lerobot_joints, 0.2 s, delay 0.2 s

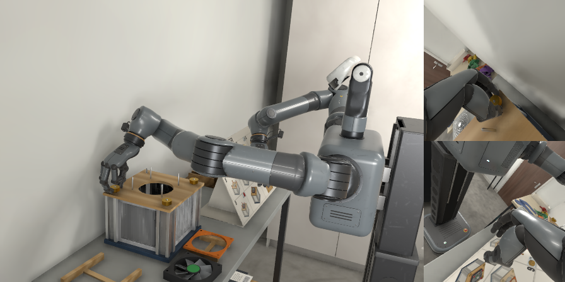R joints 89 107 -86 142 138 -62 -71, 336 -195 135, 0 0 -100, -34 94 0, 44, tips 17 16 123, 26 77 124, 6 77 124, -13 40 66. L joints 91 45 -83 75 68 -102 117, 703 215 194, 1 0 -100, -31 -95 0, 24, tips 17 -27 124, 25 -66 125, 6 -69 124, -13 -40 66. Torso joints 628. Base. Camera 62 1182 697, 32 -90 -29, -94 -35 6
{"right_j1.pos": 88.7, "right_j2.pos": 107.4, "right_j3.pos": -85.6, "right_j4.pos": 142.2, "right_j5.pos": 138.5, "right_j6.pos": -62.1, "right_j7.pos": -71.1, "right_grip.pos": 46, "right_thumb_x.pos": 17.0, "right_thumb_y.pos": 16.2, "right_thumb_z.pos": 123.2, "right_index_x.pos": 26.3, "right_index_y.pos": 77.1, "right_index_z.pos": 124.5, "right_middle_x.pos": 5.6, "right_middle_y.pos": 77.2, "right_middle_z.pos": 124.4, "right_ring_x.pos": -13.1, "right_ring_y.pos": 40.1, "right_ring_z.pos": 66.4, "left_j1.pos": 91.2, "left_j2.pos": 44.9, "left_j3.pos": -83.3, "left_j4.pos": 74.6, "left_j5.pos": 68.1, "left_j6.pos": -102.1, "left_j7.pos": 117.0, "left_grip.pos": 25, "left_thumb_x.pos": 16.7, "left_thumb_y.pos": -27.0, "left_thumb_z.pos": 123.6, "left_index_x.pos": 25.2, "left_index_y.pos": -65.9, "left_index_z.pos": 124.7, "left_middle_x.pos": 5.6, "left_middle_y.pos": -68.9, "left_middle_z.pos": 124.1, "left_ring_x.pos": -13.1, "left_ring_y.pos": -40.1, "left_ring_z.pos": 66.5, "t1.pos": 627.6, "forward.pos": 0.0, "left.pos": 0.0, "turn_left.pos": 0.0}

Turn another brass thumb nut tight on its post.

{"right_j1.pos": 88.5, "right_j2.pos": 107.2, "right_j3.pos": -85.7, "right_j4.pos": 142.2, "right_j5.pos": 138.2, "right_j6.pos": -61.9, "right_j7.pos": -71.1, "right_grip.pos": 47, "right_thumb_x.pos": 16.3, "right_thumb_y.pos": 16.3, "right_thumb_z.pos": 123.2, "right_index_x.pos": 26.5, "right_index_y.pos": 76.8, "right_index_z.pos": 124.5, "right_middle_x.pos": 5.6, "right_middle_y.pos": 77.3, "right_middle_z.pos": 124.4, "right_ring_x.pos": -13.3, "right_ring_y.pos": 40.2, "right_ring_z.pos": 65.8, "left_j1.pos": 88.6, "left_j2.pos": 56.7, "left_j3.pos": -82.7, "left_j4.pos": 89.8, "left_j5.pos": 62.8, "left_j6.pos": -85.4, "left_j7.pos": 95.7, "left_grip.pos": 4, "left_thumb_x.pos": 19.0, "left_thumb_y.pos": -50.7, "left_thumb_z.pos": 115.7, "left_index_x.pos": 24.1, "left_index_y.pos": -55.3, "left_index_z.pos": 121.8, "left_middle_x.pos": 5.6, "left_middle_y.pos": -55.6, "left_middle_z.pos": 120.1, "left_ring_x.pos": -13.2, "left_ring_y.pos": -40.2, "left_ring_z.pos": 61.4, "t1.pos": 629.1, "forward.pos": 0.0, "left.pos": 0.0, "turn_left.pos": 0.0}
